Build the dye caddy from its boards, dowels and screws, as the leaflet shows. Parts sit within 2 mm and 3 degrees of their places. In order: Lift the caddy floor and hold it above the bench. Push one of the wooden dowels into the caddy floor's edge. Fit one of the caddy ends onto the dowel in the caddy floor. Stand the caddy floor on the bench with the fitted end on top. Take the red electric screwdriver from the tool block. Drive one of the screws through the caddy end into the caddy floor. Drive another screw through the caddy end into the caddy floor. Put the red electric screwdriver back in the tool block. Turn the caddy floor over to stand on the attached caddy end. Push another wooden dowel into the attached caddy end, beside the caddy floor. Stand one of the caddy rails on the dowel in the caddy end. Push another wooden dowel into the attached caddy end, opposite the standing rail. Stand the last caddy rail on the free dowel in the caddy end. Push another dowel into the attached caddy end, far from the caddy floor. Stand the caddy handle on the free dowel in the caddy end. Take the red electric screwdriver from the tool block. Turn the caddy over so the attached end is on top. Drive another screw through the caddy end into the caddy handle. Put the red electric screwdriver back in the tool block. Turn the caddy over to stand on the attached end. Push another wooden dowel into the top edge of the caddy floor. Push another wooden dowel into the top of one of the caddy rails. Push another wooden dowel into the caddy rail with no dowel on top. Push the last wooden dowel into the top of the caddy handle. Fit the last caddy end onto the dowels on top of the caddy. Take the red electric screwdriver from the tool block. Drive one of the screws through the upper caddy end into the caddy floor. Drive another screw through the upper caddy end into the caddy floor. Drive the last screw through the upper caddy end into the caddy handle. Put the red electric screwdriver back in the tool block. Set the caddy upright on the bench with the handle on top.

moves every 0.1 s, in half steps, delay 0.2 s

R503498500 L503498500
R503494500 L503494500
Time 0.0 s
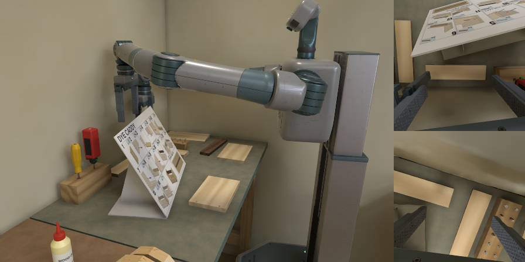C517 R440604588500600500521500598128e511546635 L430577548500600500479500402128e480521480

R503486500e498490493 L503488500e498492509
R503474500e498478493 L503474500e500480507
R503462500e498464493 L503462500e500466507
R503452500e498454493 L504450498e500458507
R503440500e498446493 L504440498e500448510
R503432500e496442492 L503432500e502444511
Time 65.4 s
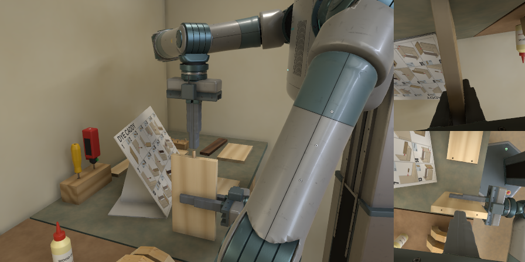C517 R498566433500600500594500465000e477504514 L490604436406500535465500406015e523572340

R502506501
R503514502
R503524502
R503528502
R502530501
R502536501
R502538501
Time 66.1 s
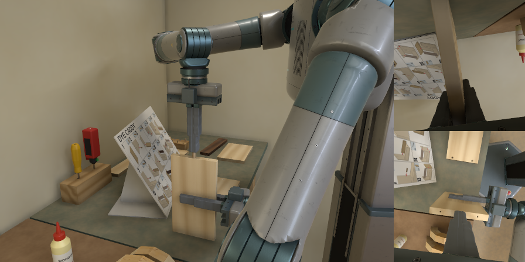C517 R498569433500600500594500465000e477506515 L490604436406500535465500406015e523572340

R502536501
hold
R502536504
hold
hold
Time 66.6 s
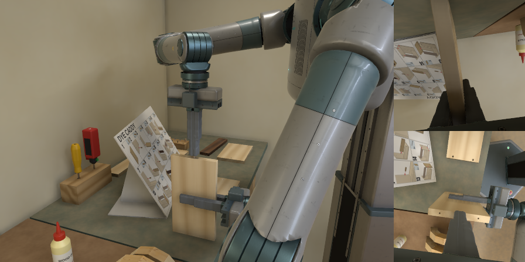C517 R498571433499600500594500465000e477507515 L490603435406500535465500406015e523572340

R502540504
R502544504
R502546504
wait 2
R502530504
R502514504
R502488504
R503460502499502502500
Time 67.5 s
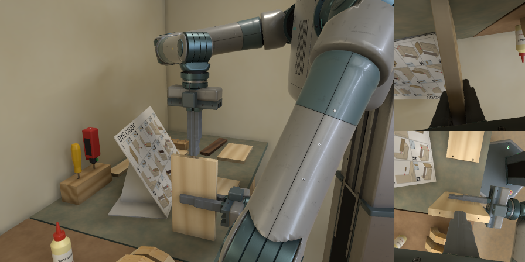C517 R498571433500600500594500465000e477507515 L490603436406500535465500406015e522572340

R503430502
R506416502
R506424505
R506442512
R508478523501500498500
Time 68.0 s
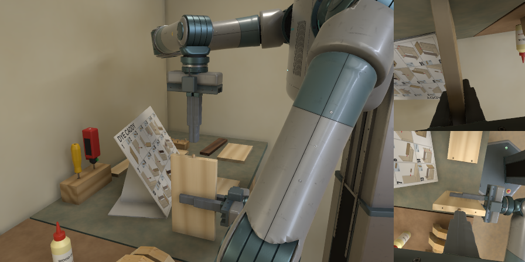C517 R498561433499600499593500464000e476501515 L490603436406500535465500406015e523573340

R511516536500500497540
R516560555501500496540
R522592571498500496540
R527612588499500494540
R530620597498500496540e548594613
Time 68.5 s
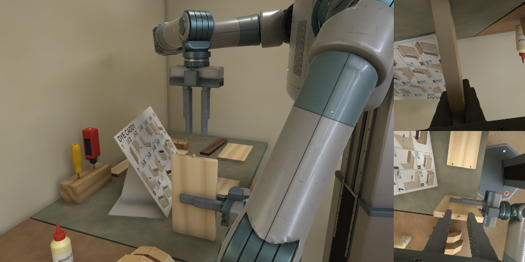C517 R500561440501600499593499464040e477499520 L490603436406500535465500406015e523572340

R531624603498498496540
R532626601498498496540
R529630594499500494519
R527632585499500494500
R519628564
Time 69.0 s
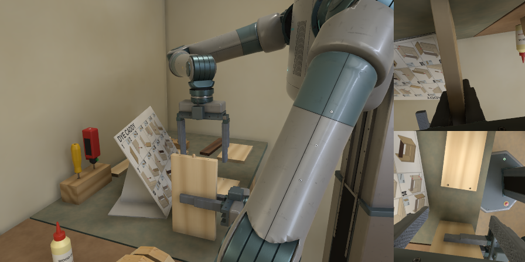C517 R506589461504600498594495465128e487518543 L490603436406500535465500406015e523572340

R515616544500500497500
R509588522
R504560511
R500530503
hold
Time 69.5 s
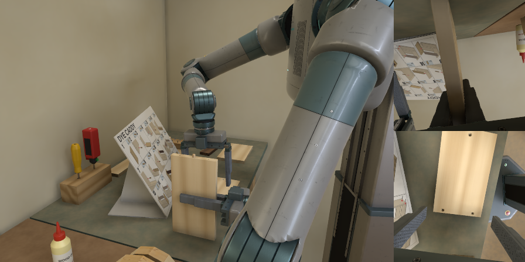C517 R510614472508600497593492465128e500532557 L490603436406500535465500406015e523572340

R501502498
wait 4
R501498498
hold
hold
R501500498
hold
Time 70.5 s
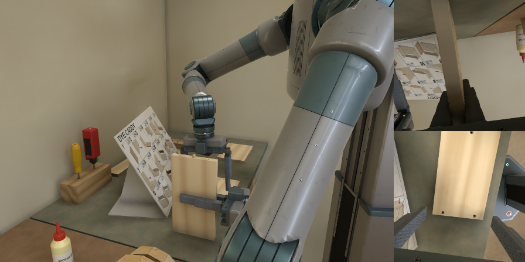C517 R509616472507600497593492465128e501534557 L490603436406500535465500406015e523572340

hold
R503512500
R503526500
R506544499
R503550500
R503548500
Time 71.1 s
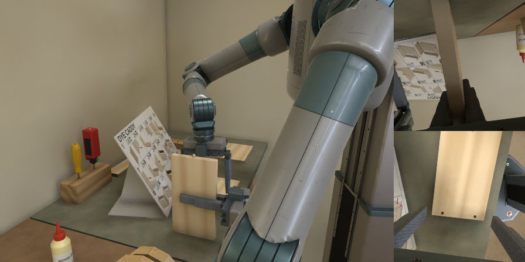C517 R509619472508600497593492465128e502535557 L490603436406500535465500406015e523573340

R503540500
R503530500
R503522500
R504510498
R507502498
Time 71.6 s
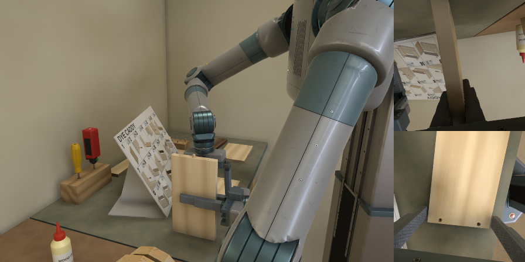C517 R510629472508600497593492465128e504540555 L490603436406500535465500406015e523572340

R508500496
R508500496500498503500
R507500498500496503500
R506500499501496506500
R506502499502498507500
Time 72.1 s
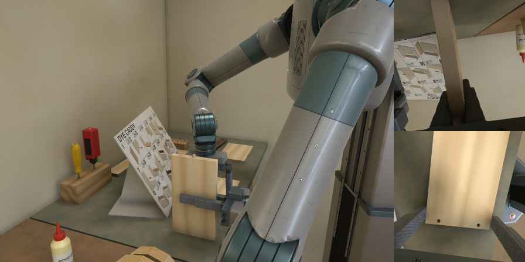C517 R511630471507600498594493465128e504541555 L490603436406500535465500406015e523572340

R504504498502500507500
R503508500502500507500
R502510501502498507500
R502514501e508516496
R502516501502500504500
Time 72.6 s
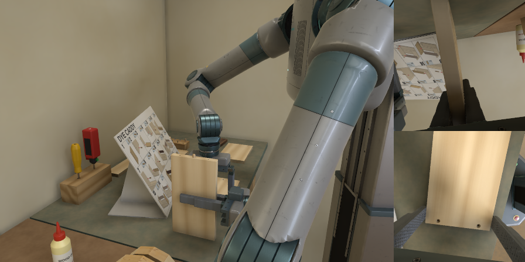C517 R511631471502600499594498467128e504542554 L490603436406500535465500406015e523572340

hold
hold
hold
hold
hold
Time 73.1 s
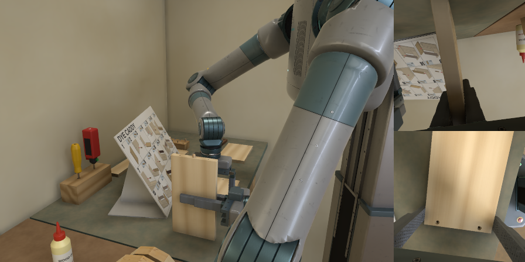C517 R511633471500600500594500467128e506545553 L490603436406500535465500406015e523573340

R502502501500500500490
R502500501500500500490
R502500501500500500490
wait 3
R503496500
R503486500
R503470500
